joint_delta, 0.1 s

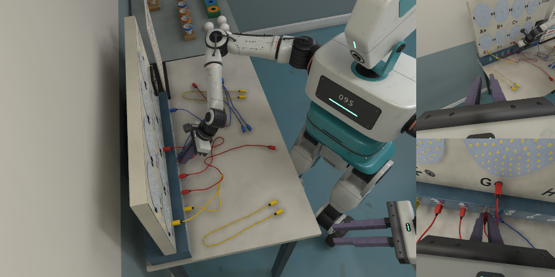R joints 92 59 -111 109 -132 69 93, 545 -366 57, 49 -29 -82, -50 -87 0, 12. L joints 141 90 -127 125 -64 44 -21, 464 227 307, 56 -66 -50, -76 -64 0, 24. Torso joints 344. Base. Camera 829 247 1087, -33 -49 -81, -76 65 -8

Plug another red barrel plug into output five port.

R497494503473504486485488 L499496499498501497500500 B500500500
